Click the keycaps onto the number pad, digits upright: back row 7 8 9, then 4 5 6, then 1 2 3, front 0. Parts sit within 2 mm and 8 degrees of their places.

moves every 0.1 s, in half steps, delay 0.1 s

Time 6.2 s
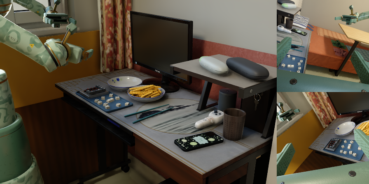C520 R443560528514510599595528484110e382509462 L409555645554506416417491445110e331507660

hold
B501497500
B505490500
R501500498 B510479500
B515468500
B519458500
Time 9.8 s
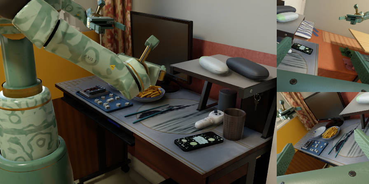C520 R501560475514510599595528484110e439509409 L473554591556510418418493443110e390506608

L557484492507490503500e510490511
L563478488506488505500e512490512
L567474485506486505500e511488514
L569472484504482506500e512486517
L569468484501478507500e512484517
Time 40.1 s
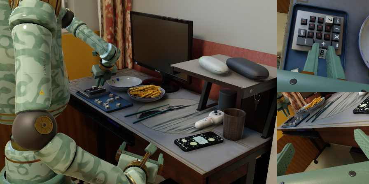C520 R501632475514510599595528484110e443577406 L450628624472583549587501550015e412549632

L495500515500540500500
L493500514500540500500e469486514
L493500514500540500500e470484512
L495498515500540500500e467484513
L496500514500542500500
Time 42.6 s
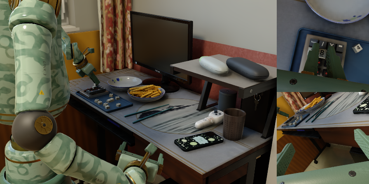C520 R501631475514510599595528484110e443577406 L446630637545582534560500420015e378531640

L500514500
L499508502
L500504500500500500510
L500502500500500500507
hold
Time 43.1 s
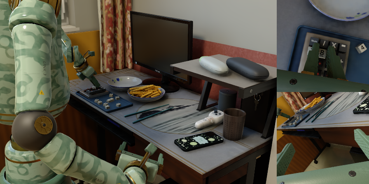C520 R501631475514510599595528484110e443577406 L446634637545583534560500420024e379533640

hold
L498498499
L500494500
L500492500
hold
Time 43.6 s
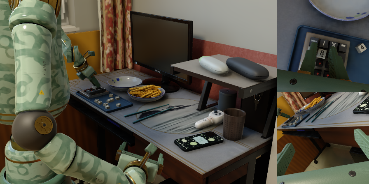C520 R501631475514510599595528484110e443577406 L447633637545583534560500420022e379533640

L500498500
L500498500500500500478
hold
hold
hold
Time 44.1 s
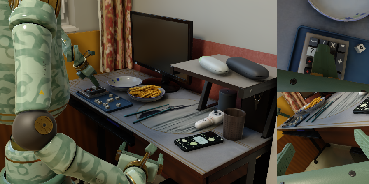C520 R501631475514510599595528484110e443577406 L447633637545583534560500420000e379533640

L500500500
L500506500
L500512500
L500518500
L498524499
L498526499
L498530499e518512500
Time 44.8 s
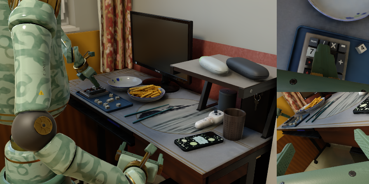C520 R501631475514509599595527484110e443577406 L447634637546582534560500420000e380534640

hold
hold
hold
L498536499
L498540499
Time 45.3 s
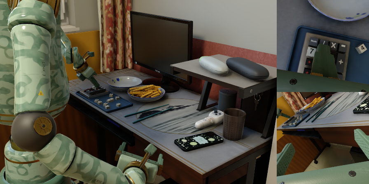C520 R501632475514509599595527484110e443578406 L447634637546581535560500420000e380534640

hold
hold
hold
L498514499494498504500
L499492497493494506526
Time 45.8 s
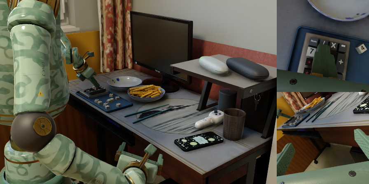C520 R501632475514509599595527484110e443578406 L447634637547581536560501420000e381534640

L505480485496490505500
L514476467499488502500
L519484440500486500500
L526492426498486499500
L531498415497486501500
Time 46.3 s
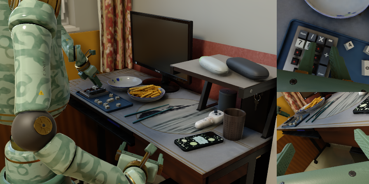C520 R501631475514510599595528484110e443577406 L449630628541583538568500427026e383535640

L534498408499486502500e572550483
L534502403500486500500e578558475
L535504406500486500500
L532508413500486500500
L527510424500486500500
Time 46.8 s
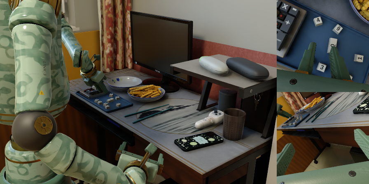C520 R501631475514510599595528484110e443578406 L458631605536583542577500436026e400549635

L517512446500488500500
L511510468500490500500
L505506485
hold
hold
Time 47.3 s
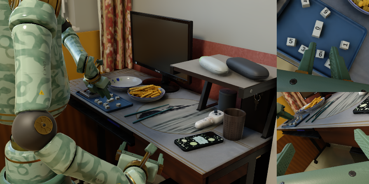C520 R501631475514510599595528484110e443577406 L462633594532583545582500443026e410559627

hold
L499516502
L497530501
L498532499
L498522499
L498512499
